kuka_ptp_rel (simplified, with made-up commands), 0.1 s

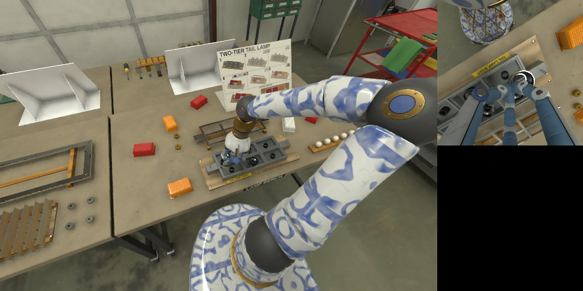R joints 79 35 83 131 -35 50 -10, 379 -21 947, -1 15 -99, 81 58 8, 0, tips 0 -5 145, 8 5 147, -4 2 144. Torso joints 531. Base. Camera 12 131 1548, 59 -16 -79, -26 -97 0

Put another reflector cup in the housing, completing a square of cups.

PTP_REL {A1 0.00, A2 0.55, A3 -1.44, A4 0.20, A5 -0.99, A6 -0.70, A7 -0.54}
SET_middle({middle_x -0.9, middle_y 0.9, middle_z 0.7})
